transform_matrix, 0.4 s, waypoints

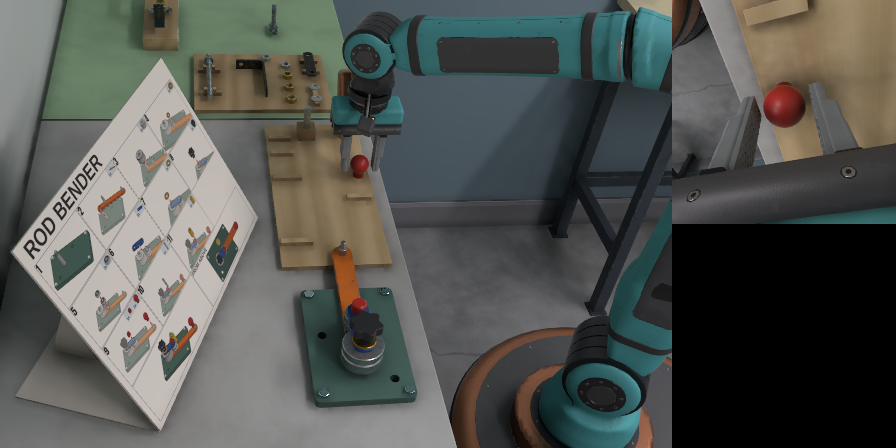R 543 -138 37, 0 0 -100, 97 26 0, 41. Camera 517 1015 899, 4 -75 -66, -99 -12 9
matrix: -0.258 0.966 0.002 0.543 0.966 0.258 -0.001 -0.138 -0.001 0.002 -1.000 0.037; gripper: 0.041

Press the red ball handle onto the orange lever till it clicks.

matrix: -0.257 0.966 0.003 0.543 0.966 0.257 -0.002 -0.138 -0.002 0.002 -1.000 0.036; gripper: 0.018
